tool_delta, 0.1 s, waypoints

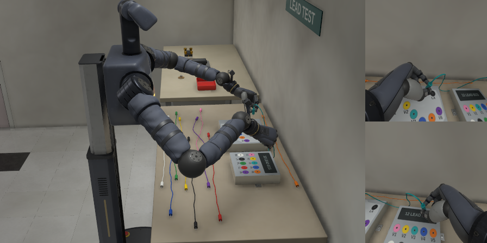R 329 839 1545, 10 82 57, 99 -1 -17, 2, tips 13 35 124, 16 59 125, 7 44 66, -10 42 59, -22 41 53. L 321 836 1866, 17 64 -75, -98 1 -21, 1, tips 13 -35 124, 16 -59 125, 7 -44 65, -10 -42 57, -21 -41 52. Base. Camera 1008, -1 43 90, 100 2 0

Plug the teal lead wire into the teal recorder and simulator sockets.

R538483524500508501498t501505499i501496498m500500500r500500499l500500500 L488505490500506499499t501495499i501506498m500500501r500500501l500500500 B501500500
